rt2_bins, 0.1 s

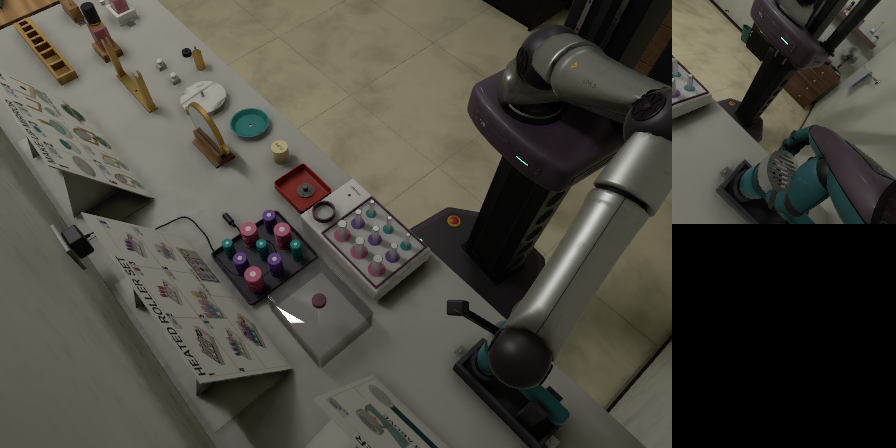R 400 338 209, 0 0 -100, -95 -33 0, 51, tips 16 12 124, 24 79 125, 6 78 125, -10 43 56, -22 42 51. Base. Camera 799 441 1067, -27 -45 -85, -84 54 -2

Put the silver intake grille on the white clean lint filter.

0 128 128 128 128 128 128 158 128 128 128 128 128 128 128 128 128 128 128 128 128 128 128 128 128 128
